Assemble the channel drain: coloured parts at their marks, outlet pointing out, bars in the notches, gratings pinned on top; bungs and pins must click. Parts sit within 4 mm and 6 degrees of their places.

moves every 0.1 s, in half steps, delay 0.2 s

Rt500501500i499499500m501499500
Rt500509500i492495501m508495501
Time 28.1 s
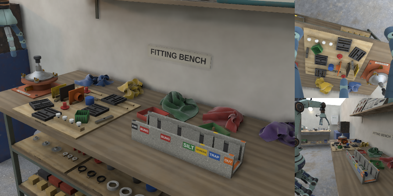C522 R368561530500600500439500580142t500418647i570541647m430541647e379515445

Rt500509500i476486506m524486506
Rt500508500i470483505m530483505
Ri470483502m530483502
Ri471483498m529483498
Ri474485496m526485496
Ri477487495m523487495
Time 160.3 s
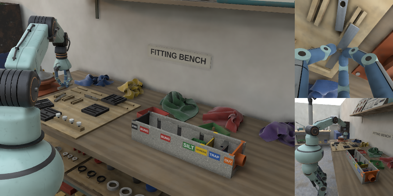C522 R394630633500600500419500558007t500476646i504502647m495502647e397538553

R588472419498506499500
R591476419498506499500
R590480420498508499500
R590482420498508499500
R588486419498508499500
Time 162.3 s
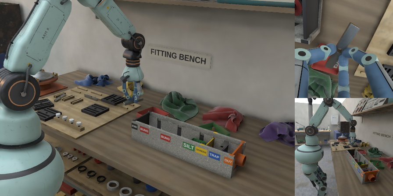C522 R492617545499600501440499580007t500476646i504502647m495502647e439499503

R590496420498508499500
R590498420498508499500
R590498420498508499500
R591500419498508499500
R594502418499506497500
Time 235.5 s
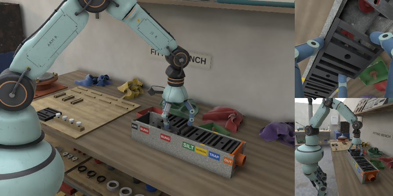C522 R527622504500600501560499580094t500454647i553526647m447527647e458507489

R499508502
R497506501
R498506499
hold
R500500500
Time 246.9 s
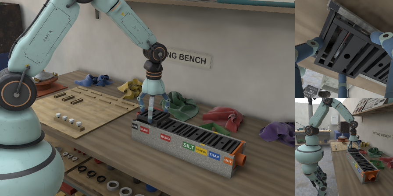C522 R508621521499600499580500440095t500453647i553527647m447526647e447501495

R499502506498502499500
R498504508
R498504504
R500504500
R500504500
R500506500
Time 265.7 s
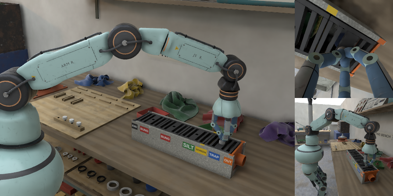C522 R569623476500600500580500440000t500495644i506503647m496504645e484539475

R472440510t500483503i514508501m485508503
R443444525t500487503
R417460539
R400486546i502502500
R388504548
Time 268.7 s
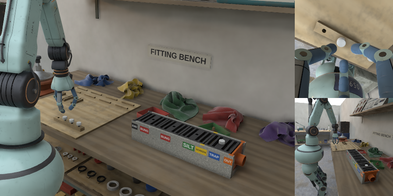C522 R412630547501600499580499441030t500477647i520512646m480512647e408491505

hold
R500500500
hold
R500502500
R499508502
R497518501
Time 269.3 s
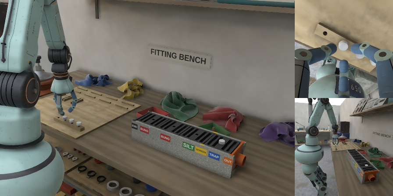C522 R412632547500600499580500441030t500477647i520512646m480512647e409492507

R497528501
R498532499502500501500
R500526500
R500516500
hold
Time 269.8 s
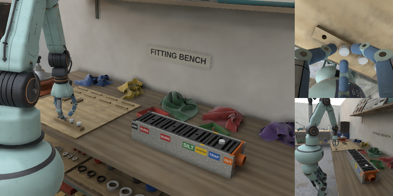C522 R411638547499600500580500440030t500477647i520512646m480512647e409495513

R500502500
hold
hold
Rt500505500i496497500m505497500
hold
Rt500505500i496497500m505497500
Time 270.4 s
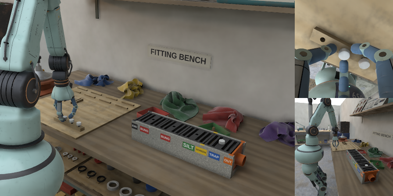C522 R411639547499600500580501440028t500478647i519511646m481511647e410496514

Rt500505500i496498500m505497500
Rt500505500i496498500m505497500
Rt500501500i499500500m502499499
Rt500506496i491495495m510494494
Rt500512493i484491490m517490489
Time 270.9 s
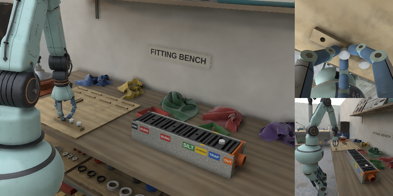C522 R411639547499600500580501440017t500484647i515509647m486508648e410496514

R500498500t500516492i480488487m520488487
R500488500
R501474498i481489488
R506456496
R521440490
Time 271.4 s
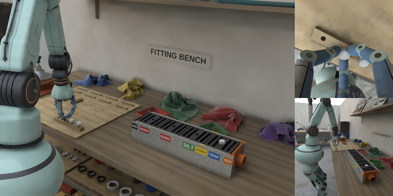C522 R411635547500600500580500440014t500485646i514508646m487507646e409494511

R548436480
R578440470
R597456464498500499500
R607470458
R610480455
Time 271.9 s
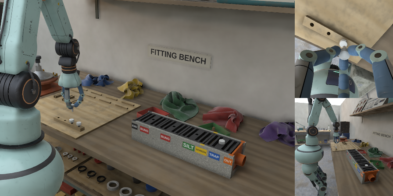C522 R427621541499600501580501440014t500485646i514508646m487507646e411487493

R613486454m520490487
R614490457
R615494455
R615494455
R613494454
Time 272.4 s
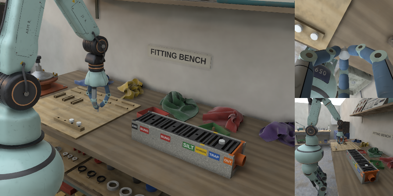C522 R457617528499600501580501440014t500485646i514508646m488507646e418487489

R616494454
R616494454
R615494455
R612494456
R616494454
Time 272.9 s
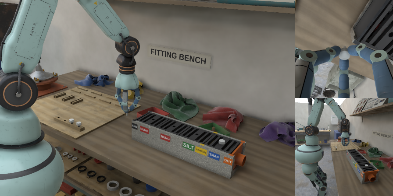C522 R488615516499600501580501440014t500485646i514508646m488507646e432491489

R615494455
R612494456
R613494454
R613494454
R612496456
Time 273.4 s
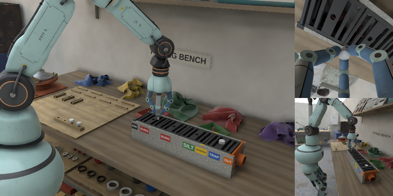C522 R522612502499600500580501440014t500485646i514508646m488507646e450500487

R604500459
R592504464
R575512471
R553518480
R525520490
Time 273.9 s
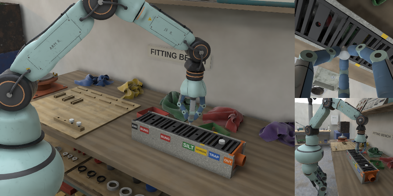C522 R547614492499600500580501440014t500485646i514508646m488507646e467515483

R505518498
R498510499
Ri481488488m519490488
R500500500
hold
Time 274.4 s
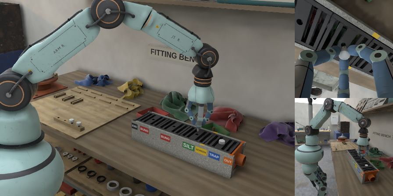C522 R549617491499600500580501440014t500485646i514508646m488507646e470518482

R500502500
R498508499
R497514496
R496520495
R496524498
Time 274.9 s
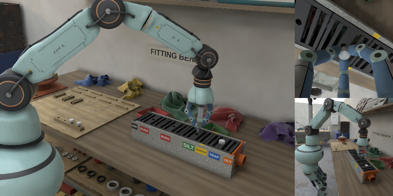C522 R548619491500600500580500440014t500485646i514508646m488507646e471518482

R498526499
R500526500
R500522500
R500516500
hold
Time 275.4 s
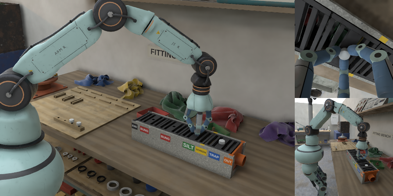C522 R548625490500600500580500440014t500485646i514507646m488507646e472520482

R500510500500498500500
hold
R500508500500500500500
hold
hold
Rt500510495i487493493m512494494
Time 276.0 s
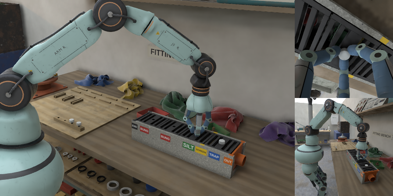C522 R548625490500600500581500441016t500484646i515508646m487508646e472520482

R500506500t500502499i497498499m503498499
R500504500t500498500i501501500m499501500
R500502500t500497500i503502500m497502500
Rt500496500i504502500m496502500
R500500500
R500498500
R500494500m498501500
R502490501t500499500i499500500
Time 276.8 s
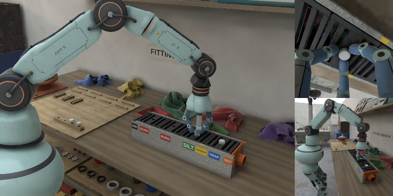C522 R548625490500600500581500441024t500480646i519510646m484509646e472520482

R501486503t500499500i500501500m499501500
R501484503t500499500m498501500
R502484501m499501501
hold
R500498500t500499500
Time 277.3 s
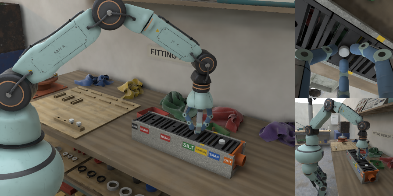C522 R548621491500600500581500441027t500479646i519511646m482511646e471519482

R500500500499500502500
hold
hold
Rt500504501i497498501m504497500
hold
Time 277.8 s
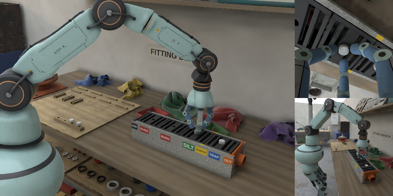C522 R548621491499600500581500441027t500478646i519511646m482511647e471519483

Rt500505500i496498500m505497500
Rt500506500i495497500m505497500
Rt500506500i495497500m505497500
Rt500505500i495497500m505497500
Rt500506500i495497500m505497500
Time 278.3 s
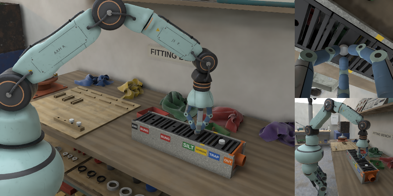C522 R548621491499600500581500441011t500487647i513507647m489506647e471519483

Rt500506500i495497500m505497500
Rt500506500i495497500m505497500
Rt500505499i494497499m505498499
Rt500505497i494497496m507496496
R499506502t500506497i493496496m507496496
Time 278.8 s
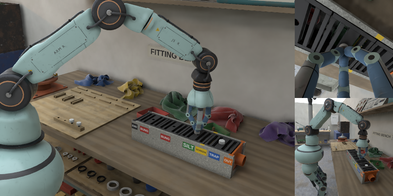C522 R548621491499600500581500441000t500493648i507504648m493504648e471519482

R499508502m507496496
R499512502502500501500i494496497
R501518503
R502522501
R499526502
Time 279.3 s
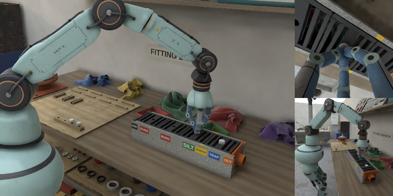C522 R548621491500600500581500441000t500493647i507504647m494504647e471519482

R499528502t500521487i475486481m525485481
R501528503t500534473i461477458m540477457
Rt500541461i456474439m545473438
Rt500539462i457474441m545474440
Rt500539463
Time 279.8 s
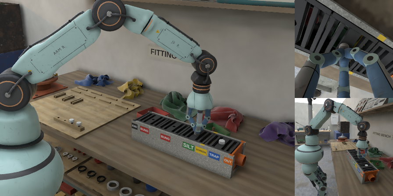C522 R548623490500600500581500441000t500496645i504504646m494504646e472520482

Ri458474442
Rt500538464i459474443m544474442
R501516507t500527476i467479462m536479461
R499502506t500503494i491493490m511493489
R493478510t500483501i513505500m489506500
R478450513t500482502i515508501m486508501
R448438518i513508503m487508503
R423440528t500494501
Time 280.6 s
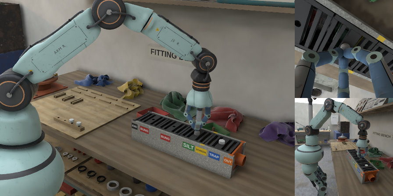C522 R545616493499600500581501441020t500480646i515509645m485509645e469516483

R405458537
R391474541
R386488543i501500500
R386498543
R383506544
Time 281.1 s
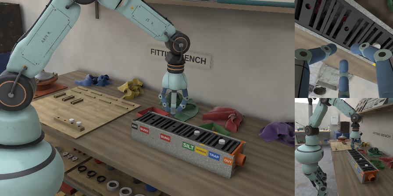C522 R517607503500600500581500441030t500477647i520511647m480511647e448498486

R386510543
R386512543
R389516542
R386518543
R389520542
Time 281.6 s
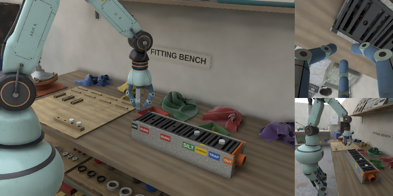C522 R485611515500600500581500441030t500477647i520511647m480511647e429490487

R389522542
R389522542
R388522544
R390524543
R390526543
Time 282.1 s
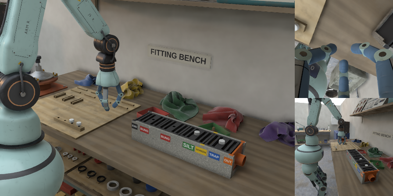C522 R454616527500600500581500441030t500477647i520511647m480511647e416486487

R390528545
R393532542
R399536540
R423538532
R448538523
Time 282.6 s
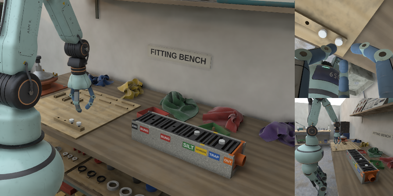C522 R428624537500600500581499441030t500477647i520511647m480511647e411487494

R471534512
R491526504
R499514502
R500504500500502500500
R500500500
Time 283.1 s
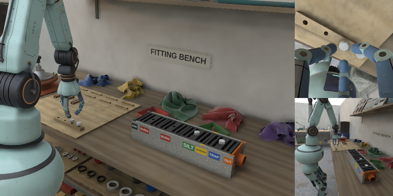C522 R420632540500600500581500441030t500477647i520511647m480511647e412490503

hold
hold
R500506500
R500514500
R500526500
R500532500
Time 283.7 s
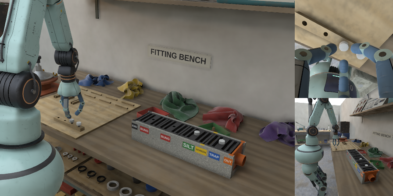C522 R420633540500600500580500440030t500477647i520511647m480511647e412491505

R500526500
R498518499
hold
R500502500
hold
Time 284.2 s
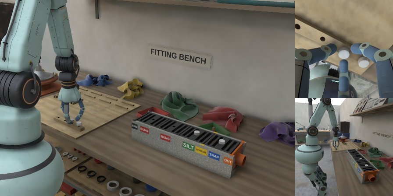C522 R420639540500600500580500440030t500477647i520511647m480511647e414494511

hold
Rt500505500i496498500m505498500
hold
Rt500505500i496498500m505497500
Rt500505500i496498500m505497500
Rt500505500i496498500m505497500
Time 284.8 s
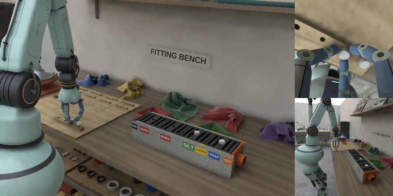C522 R420639540500600500580500440021t500482647i516510647m485509647e414494511

Rt500501500i498499500m501499500
Rt500505497i492495496m508495495
Rt500511494i485491491m516491490
R500500500t500516491i480488487m521488486
R500490500
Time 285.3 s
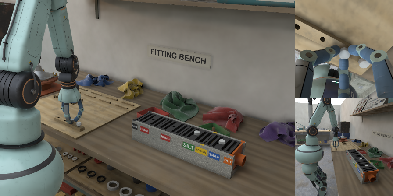C522 R420639540500600500580500440015t500485646i514508646m487507646e414494511

R501476498m519489488
R509458496
R524442492t500514493
R553438484
R583440475
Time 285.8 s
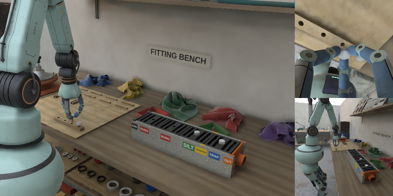C522 R424628539500600500580500440014t500485646i514508646m488507646e412490501

R601452469
R614460466
R617468463
R617476463
R617480463
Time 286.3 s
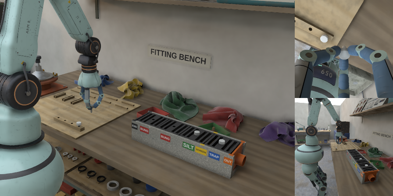C522 R450617531499600501580501440014t500485646i514508646m488507646e415486489

R622482464
R619486464
R622488464
R623488462
R620490463
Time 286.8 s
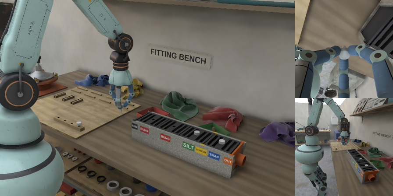C522 R486612520499600501580501440014t500485646i514508646m488507646e428490489

R619492464
R620494463
R616500463
R607506467
R585518474
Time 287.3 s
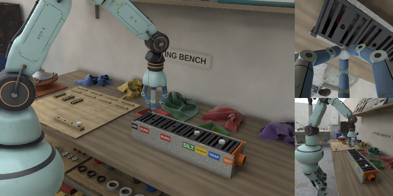C522 R518610509499600500580501440014t500485646i514508646m488507646e446498489

R563526483
R531528491
R508524497
R500514500
hold
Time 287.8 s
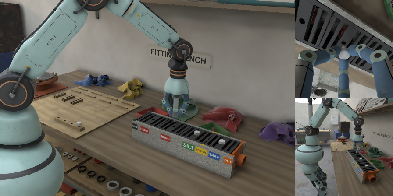C522 R529616506499600500580501440014t500485646i514508646m488507646e457507489

hold
hold
R498508499
R496514498
R499520497501500498500m519490488
R501524498500500496500
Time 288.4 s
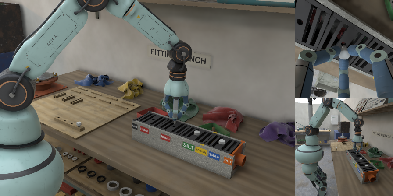C522 R528618506499600500580501440014t500485646i514508646m488507646e458507489

R500526500
R499524502501500498500
R500520500
R498516499
R500514500
